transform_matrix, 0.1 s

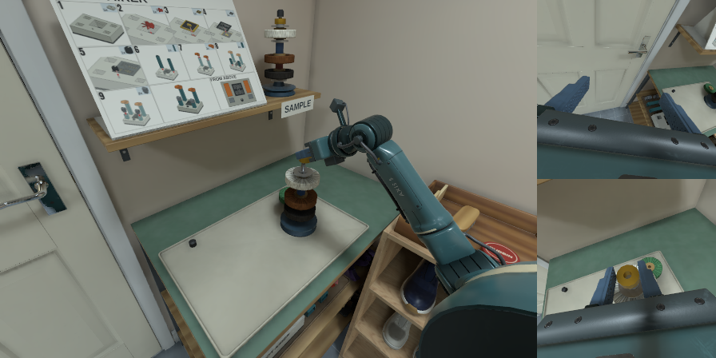R 582 -392 268, 83 9 -54, 11 -99 0, 35. L 355 430 428, 86 -16 -48, -16 -99 5, 110. Base. Head -27 32. Camera 109 -40 552, 76 -38 -53, -45 -89 0
right matrix: 0.540 0.112 0.834 0.582 0.062 -0.994 0.093 -0.392 0.839 0.002 -0.544 0.268; gripper: 0.035
left matrix: 0.478 -0.155 0.864 0.355 -0.027 -0.986 -0.162 0.430 0.878 0.054 -0.476 0.428; gripper: 0.110
base: 0.000 0.000 0.000
head: -0.464 0.563

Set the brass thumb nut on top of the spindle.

right matrix: 0.538 0.111 0.836 0.586 0.062 -0.994 0.092 -0.391 0.841 0.003 -0.542 0.264; gripper: 0.000
left matrix: 0.478 -0.156 0.864 0.355 -0.027 -0.986 -0.162 0.430 0.878 0.054 -0.476 0.428
